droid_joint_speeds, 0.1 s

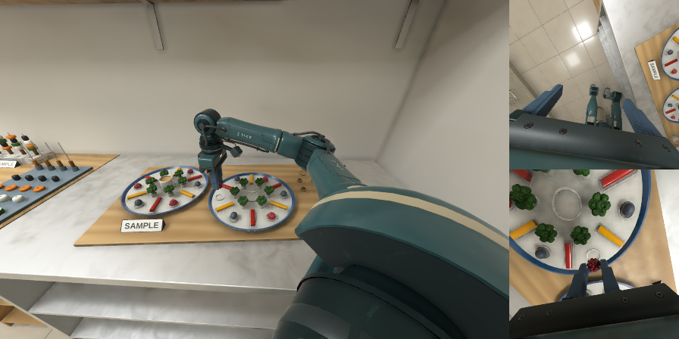R joints 80 56 -68 90 -95 104 2, 489 -338 84, -2 0 -100, -50 86 1, 24. L joints 142 20 -130 54 -42 107 -157, 507 223 369, 0 0 -100, 0 -100 0, 110. Torso joints 335. Base. Head -49 32. Camera 88 -68 425, 56 -64 -52, -75 -66 0

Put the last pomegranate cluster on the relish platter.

[-0.15, 0.05, -0.03, 0.05, -0.06, -0.16, -0.01, 0.80, 0.00, -0.01, 0.00, -0.01, 0.00, 0.00, 0.00, 0.00, 0.000, 0.000, 0.000, 0.00, 0.00, 0.00]
